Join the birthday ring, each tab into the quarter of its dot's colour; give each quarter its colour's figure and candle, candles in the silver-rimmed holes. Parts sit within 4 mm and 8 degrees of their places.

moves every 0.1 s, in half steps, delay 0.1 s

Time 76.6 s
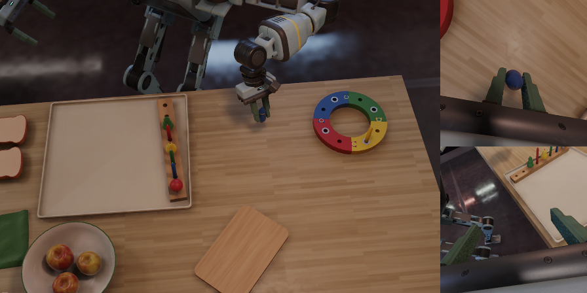C558 R358812545579555475471498404110e300830616 L526846487518593467414499449025e569800557

L604500534500478500500e515506581
L602500540500478500500
L599502543499478498500
L600506545501478497500
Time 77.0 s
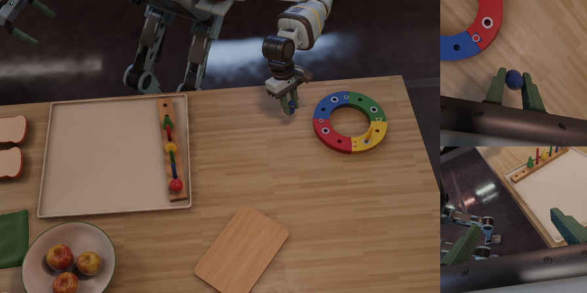C558 R358812545579555475471498404110e300829616 L549847495523593470424498435025e573801575

L598510544502478499500e498504567
L594516542500478500500e495508562
L576526533500482500500e496504546
L555534525500488500500e496506530
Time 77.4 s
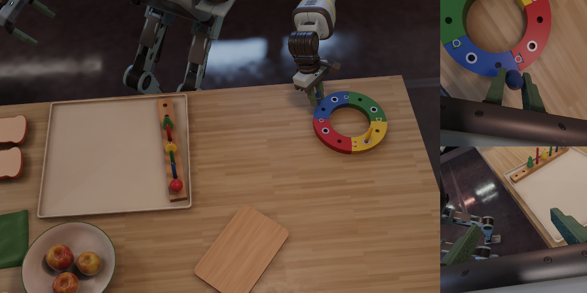C558 R358812545579555475471498404110e300830616 L569850504528593475435499424025e573801590

L529536511499494498500
L509530504
L500516500
hold
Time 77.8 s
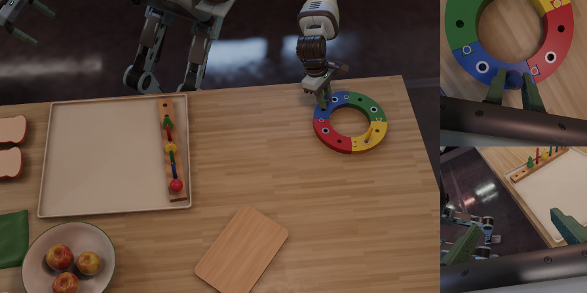C558 R358812545579555475471498404110e300830616 L575856506529592476438499421025e572802595

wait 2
L498500501
L498502501
L498506501
L500510500
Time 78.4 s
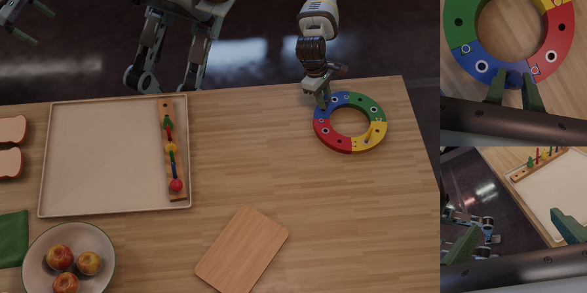C558 R358812545579555475471498404110e300830616 L574857506529592476438499421025e572802595

L500512500
L500512500
L500510500
L500510500
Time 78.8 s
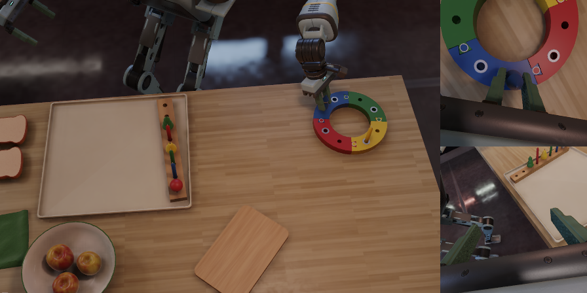C558 R358812545579555475471498404110e300830616 L574859506529592476438499421025e572802595

L500512500
L500512500
L500510500
L500510500
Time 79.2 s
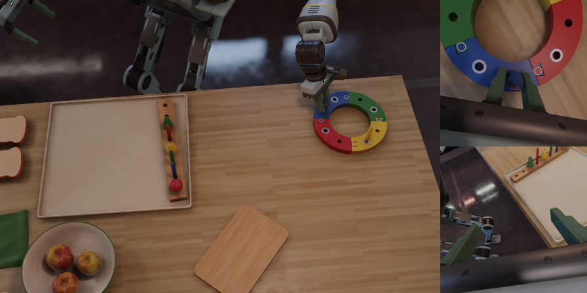C558 R358812545579555475471498404110e300830616 L574861506529592476438499421025e572802594

L500510500
L500510500
L500510500501500502500
hold
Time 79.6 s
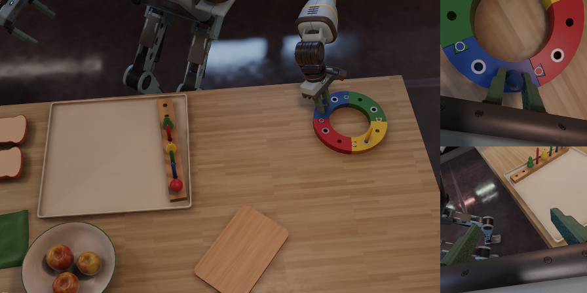C558 R358812545579555475471498404110e300830616 L574862506530592475438499421025e572802594

hold
L500506500
L500502500e500506500
L500500500e499510498
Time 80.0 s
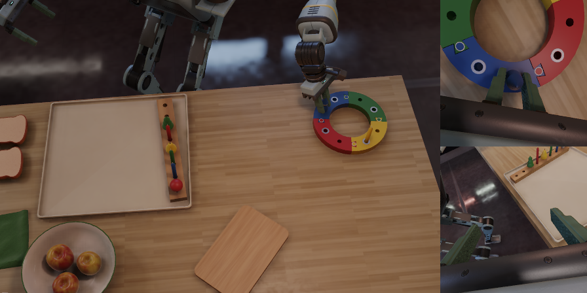C558 R358812545579555475471498404110e300830616 L574862506529592475438499421025e572802594

L500500500500500500514e500502500
hold
L500500500500500500500
hold
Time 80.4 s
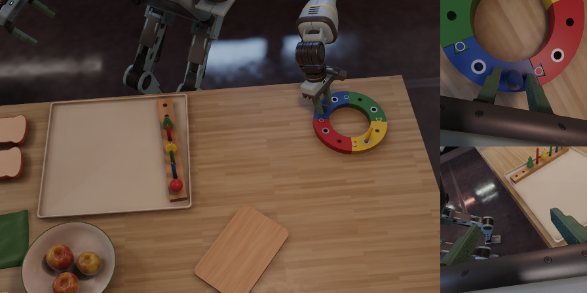C558 R358812545579555475471498404110e300830616 L574862506529593476438499421039e572803594

L500498500
L500486500
L497470499
L495446498
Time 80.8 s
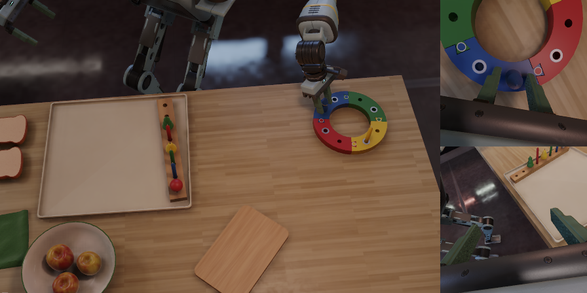C558 R358812545579555475471498404110e300830616 L574860506529593476438499421039e572803594

L488424495500502500500e501496497
L471414489500508500500e501496481
L450416480500512500500e504494470
L430432473500516500500e504492454
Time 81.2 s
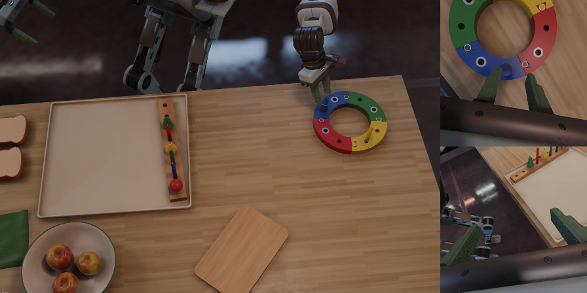C558 R358812545579556475471498404110e300830616 L570844505528593474435499424039e572801593

L415450467500520500500e503494439
L404472464500522500500
L401486461500522500500
L399498462502522499500
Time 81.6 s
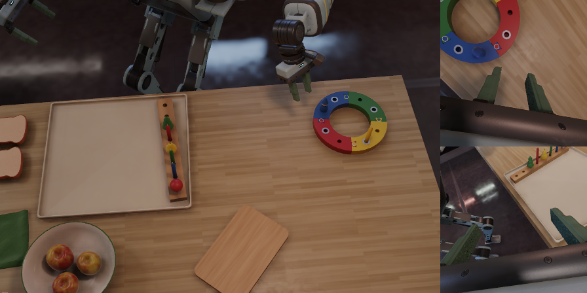C558 R358812545579556475471498404110e300830616 L551834497524592470425499434039e573800581

L397502463501524502500
L396504469501524502500
L396504473500524500511
L395506476500524500500
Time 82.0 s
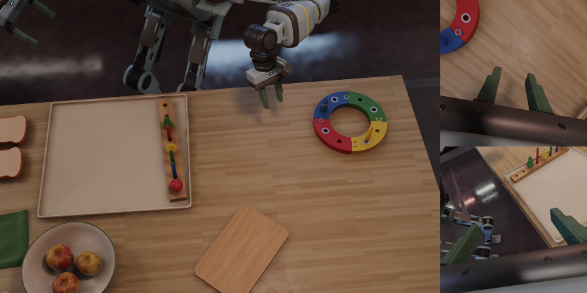C558 R358812545579556475471498404110e300830616 L528835490519593468414499449039e571798564

L394506479500524500500
L393504484498524501500
L391504489499524503500
L391504494501524502500
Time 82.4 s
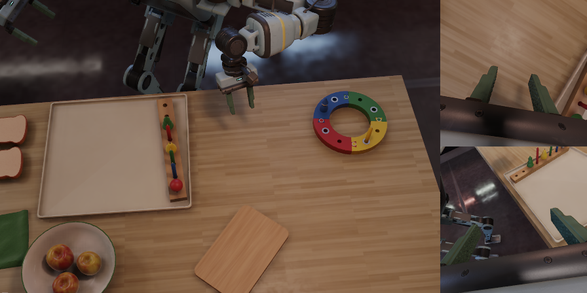C558 R358812545579556475471498404110e300830616 L505836486513593464406499465050e564798546

L392504498500524500500
L392506503500524500500e440500421
L391506506500524500500e436496426
L392504507500524500500e431500429
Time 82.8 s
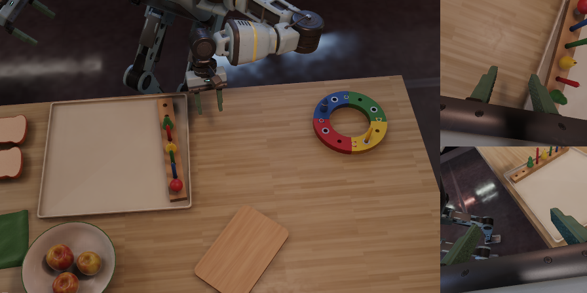C558 R358812545579556475471498404110e300830616 L482837486506593463402499482050e553799528

L391508510501524502500e425500434
L397510509501524502500
L406512508500522500500
L429520508500516500500
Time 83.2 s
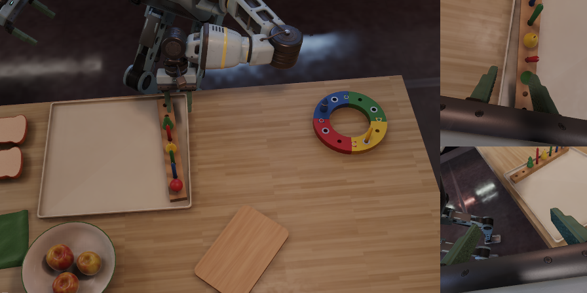C558 R358812545579556475471498404110e300830616 L459838488500593463400499500050e537799514

L454522503498510501500
L479524500
L494522501
L501514502
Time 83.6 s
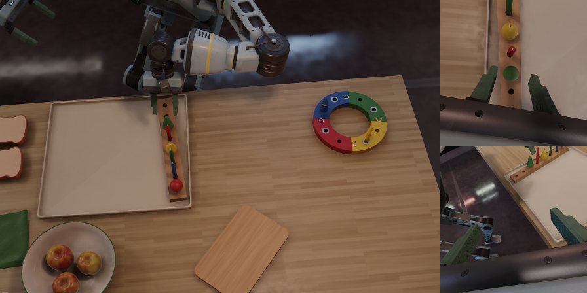C558 R358812545579556475471498404110e300830616 L450843488497593462400499506050e528801508

hold
hold
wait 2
L499500498
hold
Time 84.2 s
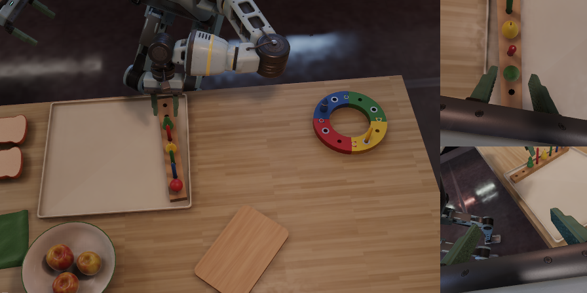C558 R358812545579555475471498404110e300830616 L450844489497593462400499506050e528802509

hold
hold
L500508500
L500520500
L500536500
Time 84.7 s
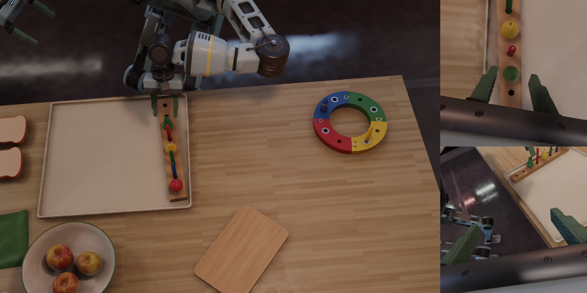C558 R358812545579555475471498404110e300830616 L450846488497593462400499506050e528802509

L501548502503502501500
L500554500e506516503
L500554500500500500500
L498540501
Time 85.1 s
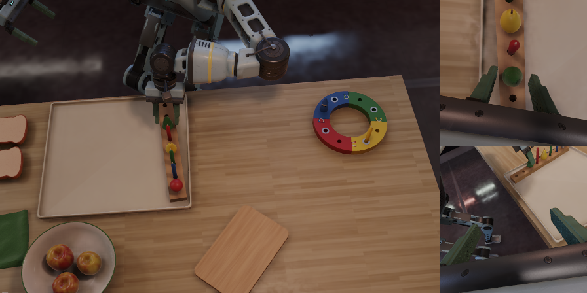C558 R358812545579556475471498404110e300830616 L450856488497593463400499506050e529806509

L498524501
L500510500
hold
hold
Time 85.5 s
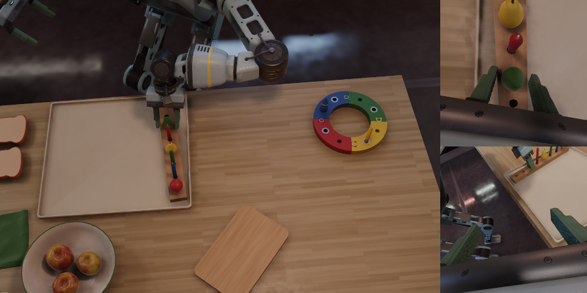C558 R358812545579555475471498404110e300830616 L450861488497593463400499506050e528808509

L500500500500500500479
hold
hold
hold
hold
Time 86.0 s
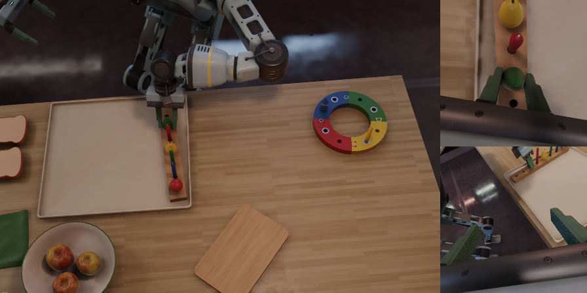C558 R358812545579555475471498404110e300830616 L450861488497593463400499506034e528808509

L500500500500500500493
L500498500
L500488500
L500472500
L504450500
L515434498500498500500
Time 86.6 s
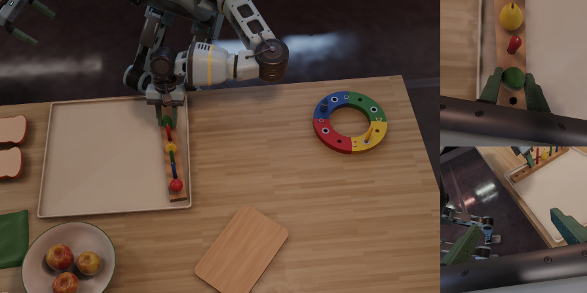C558 R358812545579555475471498404110e300830616 L450857488497593463400499506034e528807509

L543436495500490500500
L571446492500484500500
L594462492500480500500e573476549
L606474489500478500500e580484561
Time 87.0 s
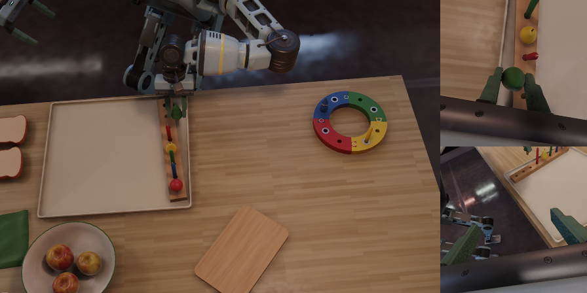C558 R358812545579555475471498404110e300830616 L461844487499593463400499498034e535802513

L611484489500478500500e575490568
L611492489499476498500e573494574
L612496491499476498500
L612500491502476499500
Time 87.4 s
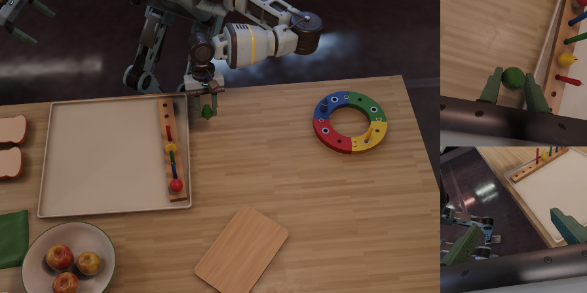C558 R358811545579555475471498404110e300830616 L485841485506593463402499481034e552800527

L612500495502476499500
L611500498500476500500
L611500502500476500500
L613500506500476500500e536500581
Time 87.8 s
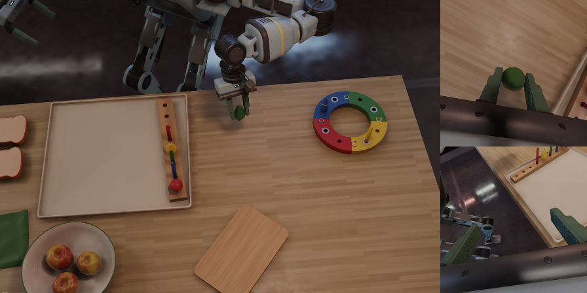C558 R358812545579555475471498404110e300830616 L509841484512593465407499464034e564799545

L611500511499476498500
L609500515499476498500
L609500520500476500500
L610500526500476500500e514502575
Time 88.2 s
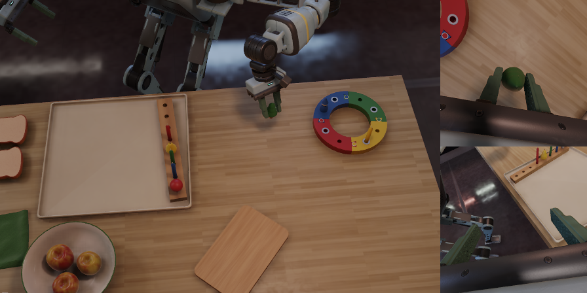C558 R358812545579555475471498404110e300830616 L534841487518593468415499448034e570798562

L608500529500476500500
L605500533500476500500
L604500539499476498500
L603498541499476498500e500502562
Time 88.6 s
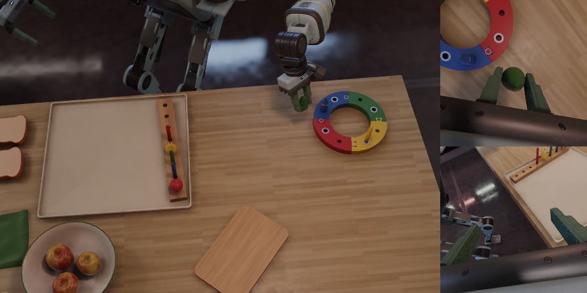C558 R358812545579555475471498404110e300830616 L557841494523593471426498433034e573798578

L602500544502476499500e499504560
L601502547502476499500e497504552
L600506548500478500500e495502549
L600512548500478500500e494502547
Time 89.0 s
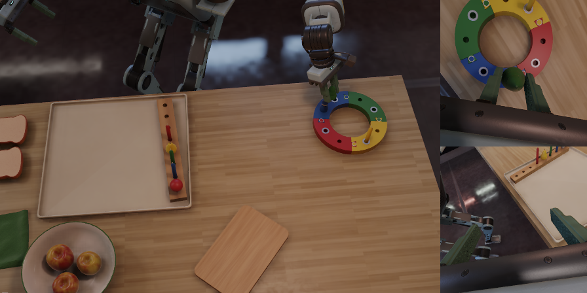C558 R358811545579555475471498404110e300830616 L579841504528593476438499421034e573798591

L599520546499476498500e494502538
L593528544499478498500e494506531
L577542535502482499500e497510515
L553552526500488500500e498512513
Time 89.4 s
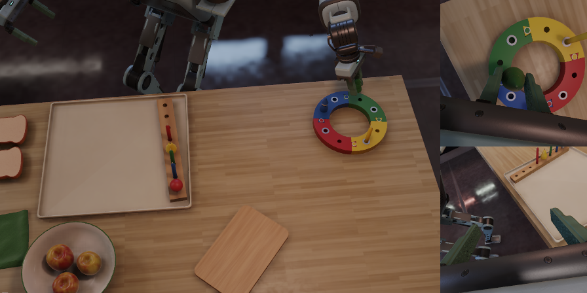C558 R358812545579555475471498404110e300830616 L600847513532593481452498412034e571799599

L527550512500494500500e499512503
L509536504
L500518500
hold
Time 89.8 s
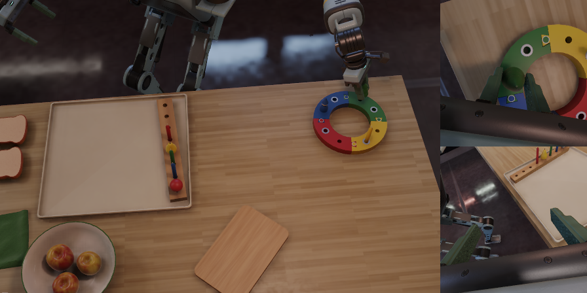C558 R358812545579555475471498404110e300830616 L605856516532593483456499410034e571801600

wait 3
L498502501
L499504503
L501506502
L500510500
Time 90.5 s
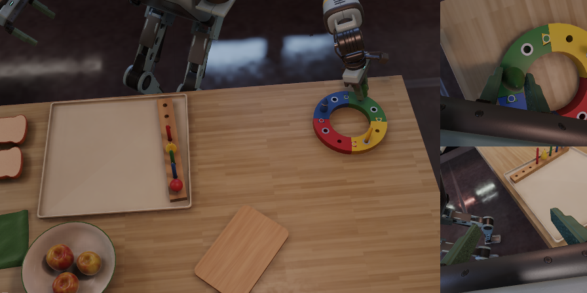C558 R358812545579555475471498404110e300830616 L605856516532593482456498410034e571802600

L500512500
L500512500
L500510500
L500510500
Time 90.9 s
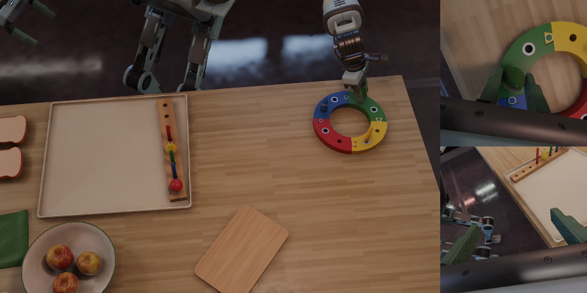C558 R358812545579555475471498404110e300830616 L605859516532593482456498410034e571802600

L500512500
L500512500
L500510500
L500510500
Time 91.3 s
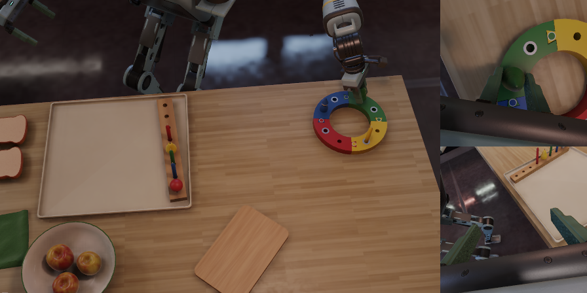C558 R358812545579555475471498404110e300830616 L605861516532593482456498410034e571802600

L500512500
L500512500
hold
hold
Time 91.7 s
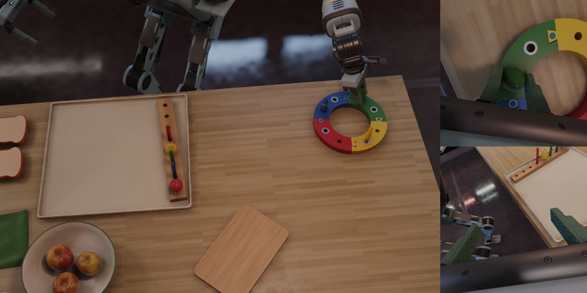C558 R358812545579555475471498404110e300830616 L605862516533593482456498410034e571802600

L500506500
L500502500e500508500
hold
L500500500500500500514
hold
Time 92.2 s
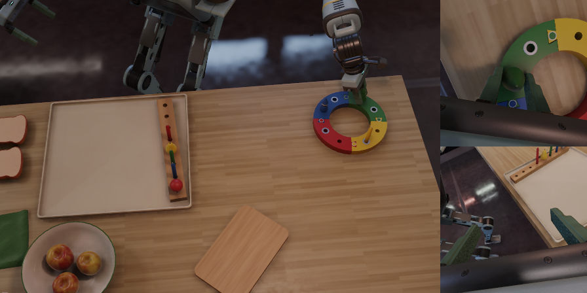C558 R358812545579555475471498404110e300830616 L605862516533593482456498410034e571803600

hold
hold
L500498500
L500488500
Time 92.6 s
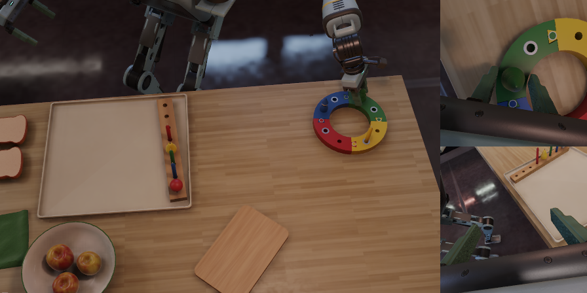C558 R358812545579555475471498404110e300830616 L605862516533593482456499410048e571803600

L497472499
L488448495500502500500
L475428489500506500500e501484497
L453426481500510500500e502486495
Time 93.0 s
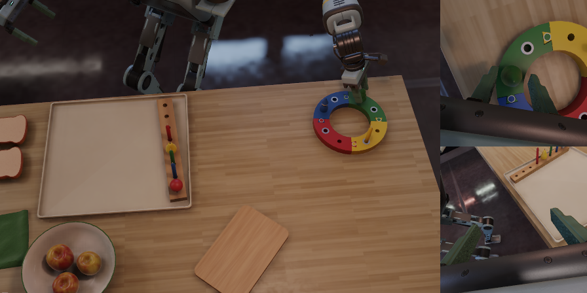C558 R358812545579556475471498404110e300830616 L604856516533593482455498411048e571801600

L429436471500516500500e503486485
L413450463499520498500e504488482
L405464461499522498500e504490470
L403474460500522500500e506496465
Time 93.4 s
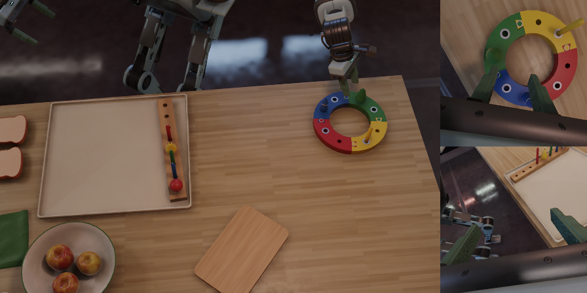C558 R358812545579555475471498404110e300830616 L590842510531592478446498416048e572798598

L400482459500524500500e505498456
L399488458500524500500e506498453
L400492459500524500500e504500445
L398492460500524500500e502500437
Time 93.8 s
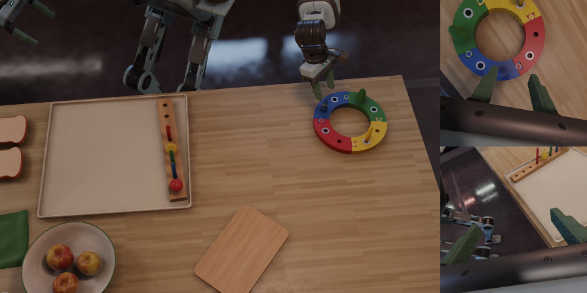C558 R358812545579556475471498404110e300830616 L568837501528592473432499427048e573797589

L397492463498524501500e499500436
L396492464497522499500e496498431
L397492468499522498477e493500426
L396492469500524500500e488502420
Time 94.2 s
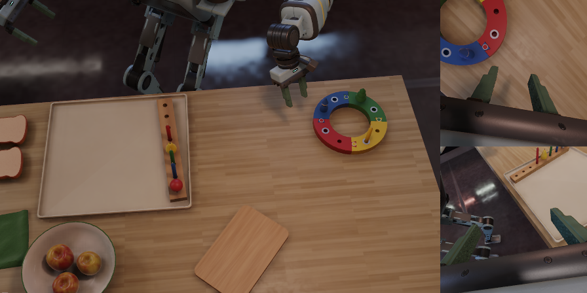C558 R358812545579556475471498404110e300830616 L546835493523592468420499440048e573797575

Re499496503 L395492471500524500500e484504417
L394492474498524501500
L392492475498524501500
L393494479500524500500
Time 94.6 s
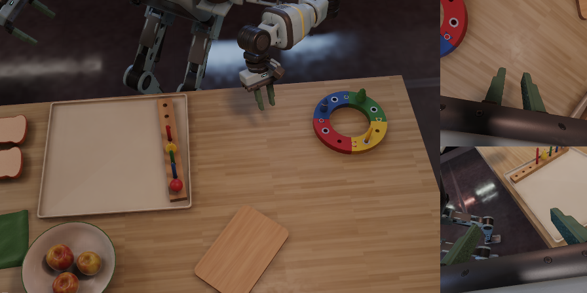C558 R358811545579556475471498404110e300830616 L523833487517591464411499455025e569798558

L393492479500524500500
L392492482498522501500
L393492484498522501500
L392492487498524501500
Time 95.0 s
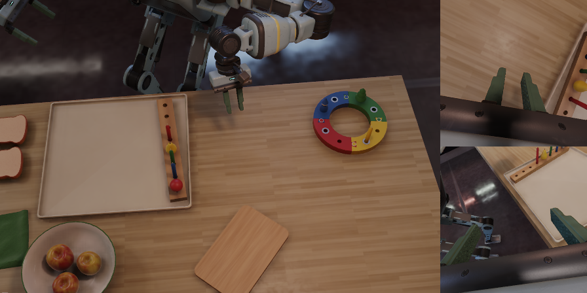C558 R358812545579556475471498404110e300830616 L500832482511591461404499471025e560798538

L392494487499524498500e436498421
L390496488499524498500
L390498488498524501500
L393506488498522501500
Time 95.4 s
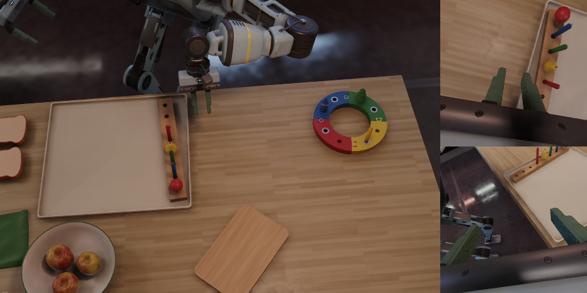C558 R358812545579556475471498404110e300830616 L476830480505591459401500488025e546799521

L400512489498520501500
L422520491498518501500
L447530495500512500500
L474532498500506500500
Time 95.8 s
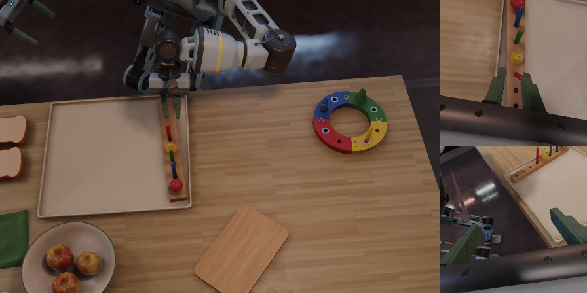C558 R358812545579556475471498404110e300830616 L455833477498591458400499503025e531800510

L493528499
L500518500
hold
hold
